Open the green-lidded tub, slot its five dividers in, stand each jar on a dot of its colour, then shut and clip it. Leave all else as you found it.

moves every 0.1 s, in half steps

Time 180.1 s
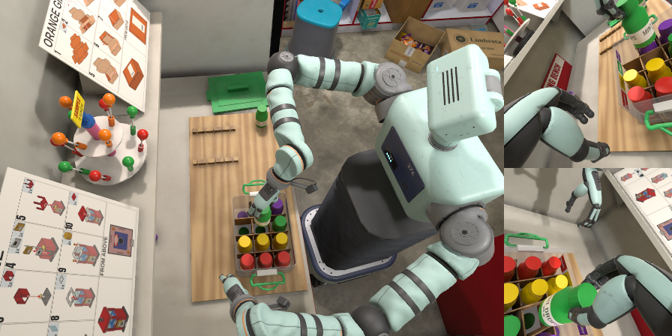C564 R510716323500600500423500436030t512517605i517560605m503560605e524673413 L492723271500600500563500422040t512487605i518435606m504434605e571708251

R501534502501498504500
R501572504
R503578503501500502500e496544493
R502576501
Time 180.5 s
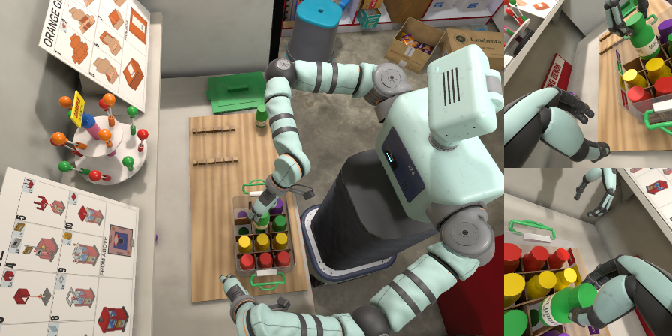C564 R510729324499600501423499436030t512517605i517560605m503560605e523680413 L492724271500600500563500422040t512487605i518435606m504434605e571708251

R502584501
R503590503
R503566503
R502536501
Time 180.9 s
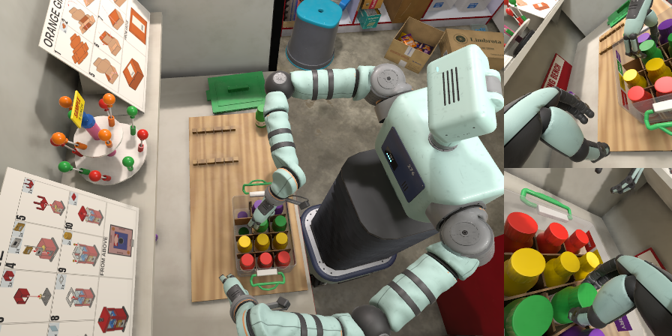C564 R510747324498600501423499436030t512517605i517560605m503560605e523691413 L492724271500600500563500422040t512487605i518435606m504434605e571708251

R502514501
hold
hold
Rt500506499i500496499m500498499
Rt501500500i500499500m500499500
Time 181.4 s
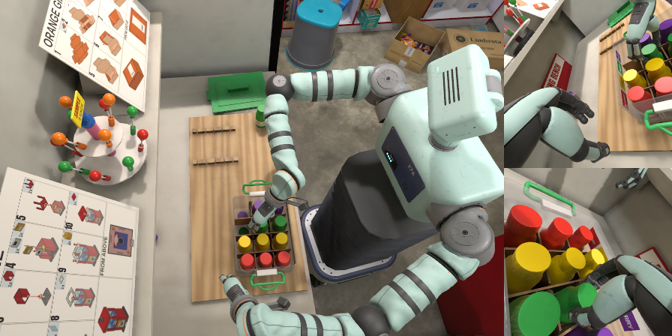C564 R510749324498600501423499436030t512517605i517560605m503560605e523693412 L492723271500600500563500422040t512487605i518435606m504434605e571708251

Rt500499500i500501500m500501500
R501490502501500502500t500499500i500502500m500502500
R491458505501500504500t500498500i500502500m500503500
R475424507502500506500t500497500i500503500m500503500 L507496509
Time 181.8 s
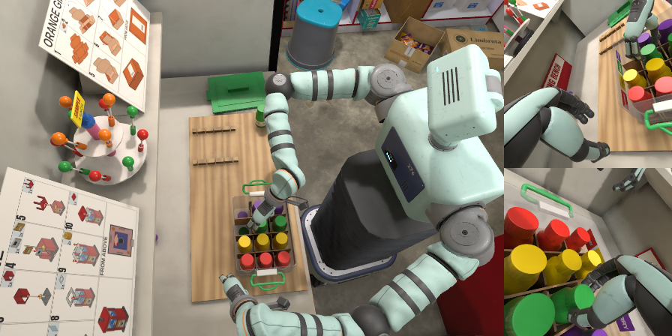C564 R509746324497600501423498436035t512515605i518562605m503562605e523691413 L492724271500600500563500422040t512487605i518435606m504434605e571708251

R455422511505498511500t500492500i500508500m500508500 L524500541500502500500
R435436514507498517500t500488500i500513500m500513500 L542504575500504500500
R419454517508498521500t500489500i500512500m500512500 L550506590500506500500
R412470519508498523500i500508500 L551506592e510534507
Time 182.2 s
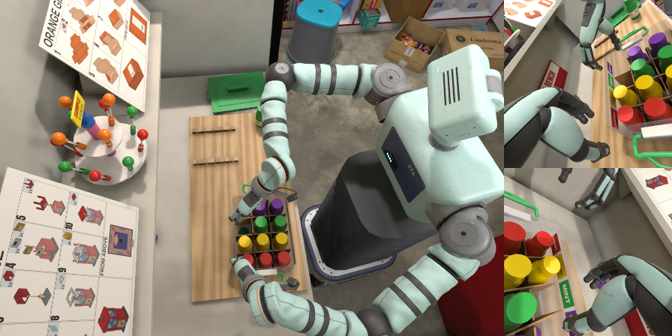C564 R494732327486599506425493434057t512504605i518574605m503574605e523683414 L499725284499600500560500420040t512487605i518435606m503434605e575713250

R408486520507496525500 L551506592501506498500e506532513
R407494518507496525500 L551508592501506498500
R408500520509498524500 L551506592500506500500
R408506520509498524500e500514485 L552506593500506500500
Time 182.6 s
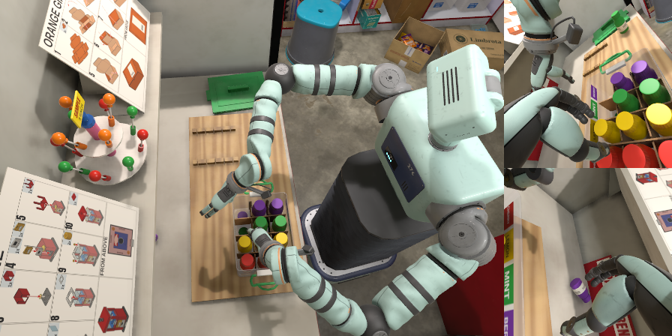C564 R473730331468594512428485432064t512501605i518577605m503577605e523684413 L510727304499600499557500418040t512487605i518435606m503434605e576719252

R409516517507496525500t501500500e498518480 L553506593502506499500
R416526518507496525500 L549506584502506499500
R430548516506498521500 L529504552
R447562511504498515500 L511498518
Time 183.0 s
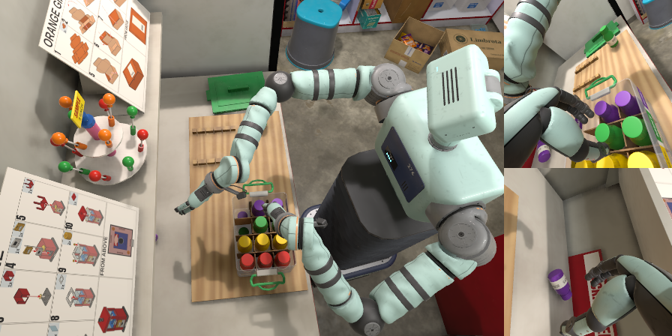C564 R453737335453587516433477429064t513501605i518577605m503577605e523690409 L519728321499600499554500416040t512487605i518435606m503434605e574722256

R474544503
R496514501501500504500
R504500501
hold
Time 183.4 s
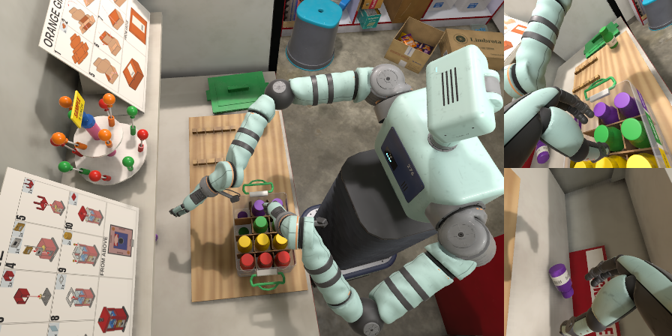C564 R449742335450585517434476429064t513501605i518577605m503577605e523694407 L519728321500600500554500416040t512487605i518435606m503434605e574722256

hold
hold
L501498502
L501496502
